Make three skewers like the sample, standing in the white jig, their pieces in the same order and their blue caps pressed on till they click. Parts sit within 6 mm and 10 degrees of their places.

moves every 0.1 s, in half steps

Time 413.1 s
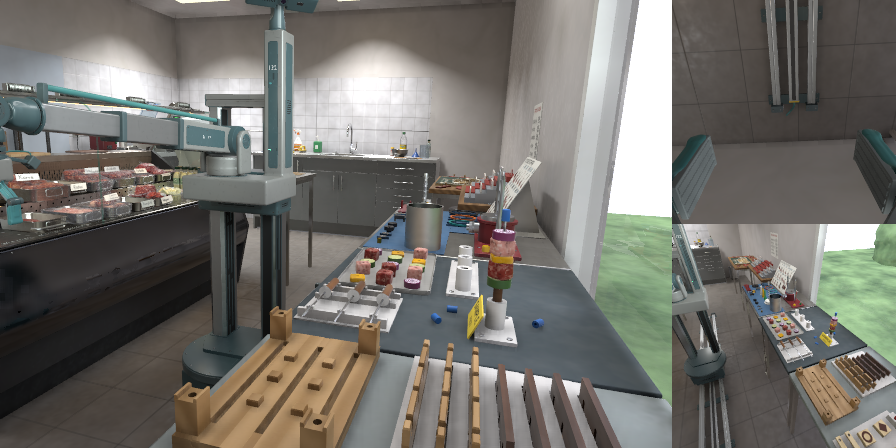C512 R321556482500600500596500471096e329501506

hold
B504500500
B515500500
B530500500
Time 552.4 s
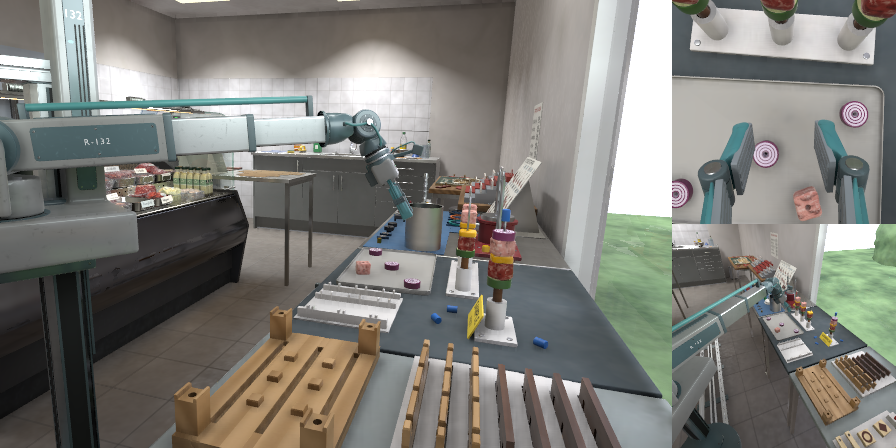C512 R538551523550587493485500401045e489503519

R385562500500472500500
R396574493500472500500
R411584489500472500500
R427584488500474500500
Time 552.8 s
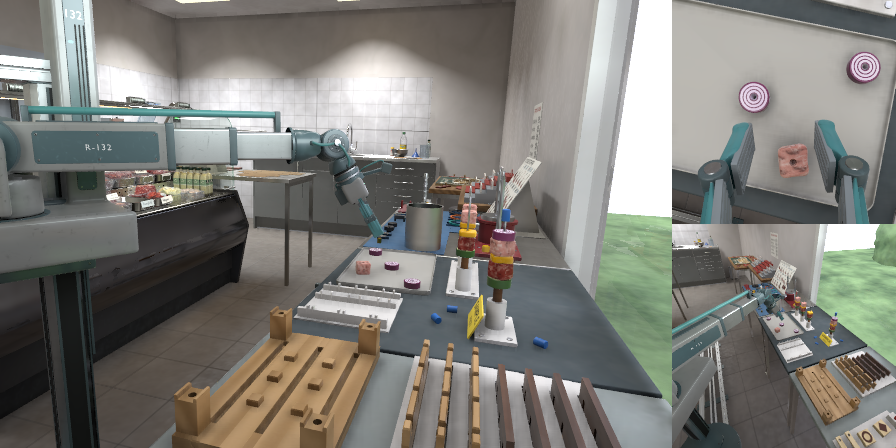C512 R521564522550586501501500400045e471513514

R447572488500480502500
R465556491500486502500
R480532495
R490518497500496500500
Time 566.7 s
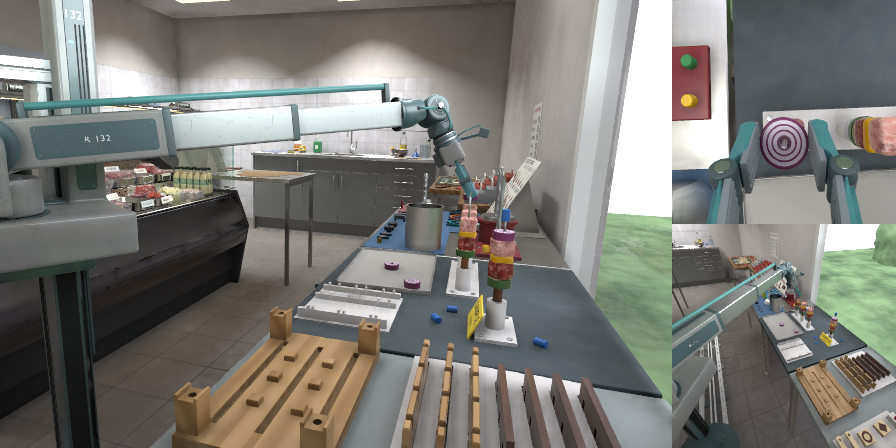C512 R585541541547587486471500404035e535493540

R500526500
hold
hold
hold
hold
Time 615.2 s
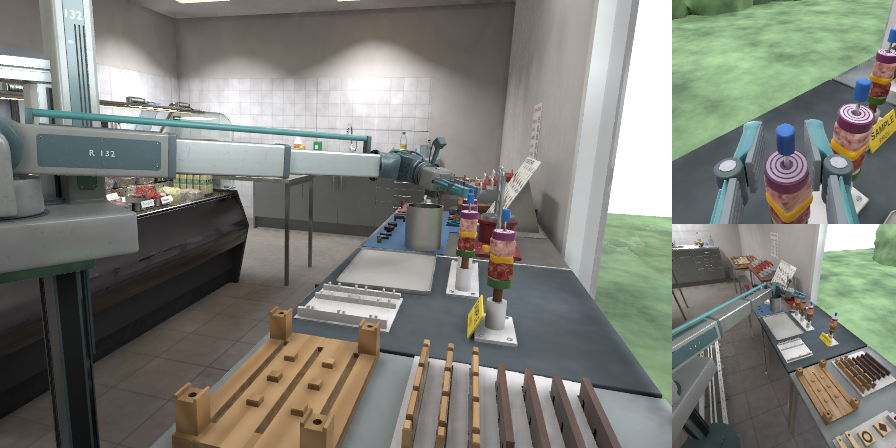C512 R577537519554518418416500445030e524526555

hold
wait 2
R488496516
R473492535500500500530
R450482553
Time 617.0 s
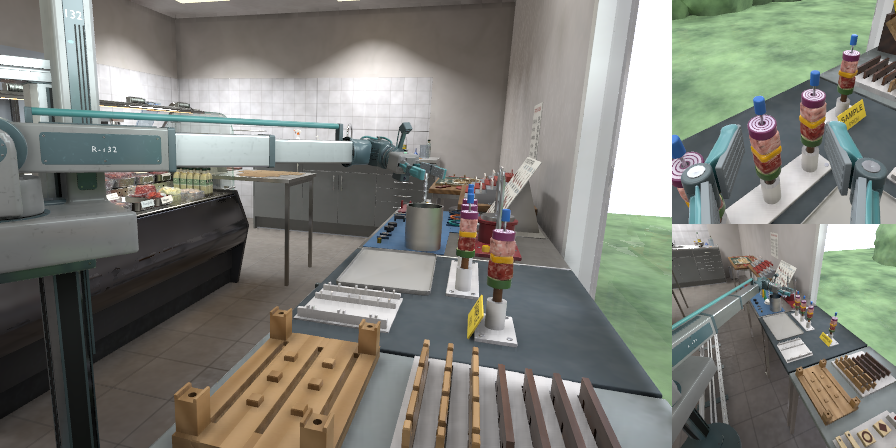C512 R557528534554518418416500445060e505518568

hold
hold
hold
hold
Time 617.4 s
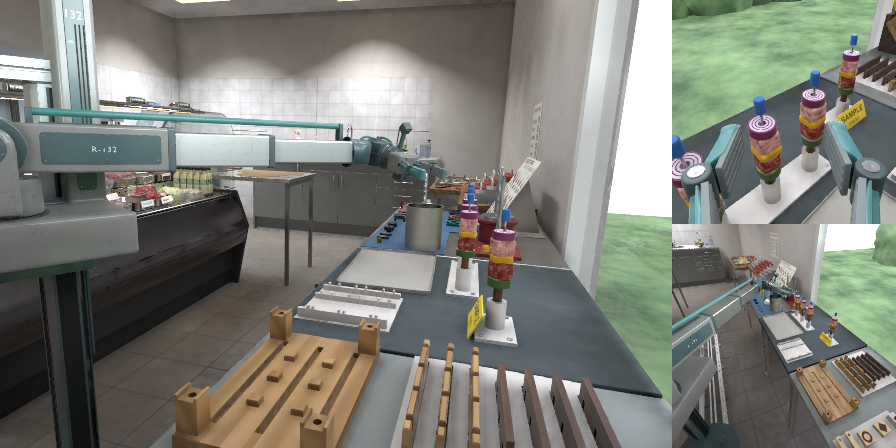C512 R557528534554518418416500445060e505518568

done
